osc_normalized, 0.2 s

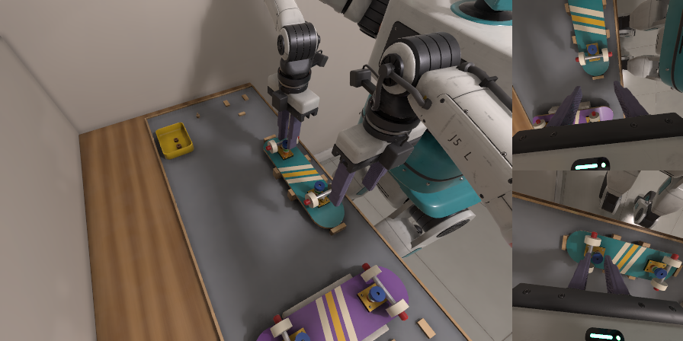R 332 -132 99, 0 0 -100, -22 98 0, 29. L 306 105 173, 0 0 -100, -100 -10 0, 70. Base. Camera 564 297 588, -19 -58 -79, -94 34 -2

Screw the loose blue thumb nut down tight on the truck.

[0.003, 0.000, 0.009, 0.000, 0.000, 0.673, 0.54, 0.000, 0.000, 0.000, 0.000, 0.000, 0.000, -0.09, 0.000, 0.000, 0.000]
